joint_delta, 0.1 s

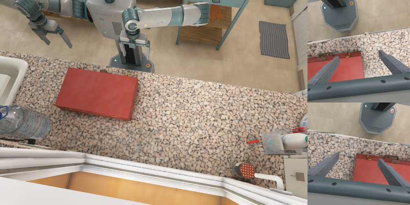R joints 141 48 -100 119 -47 98 -109, 403 -230 1169, 0 0 -100, -1 100 0, 128. L joints 147 48 -107 120 134 -96 68, 399 239 1168, 0 0 -100, 0 100 0, 128. Torso joints 601. Base. Camera 941 426 1987, -31 -4 -95, -17 99 1

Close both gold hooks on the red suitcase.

done
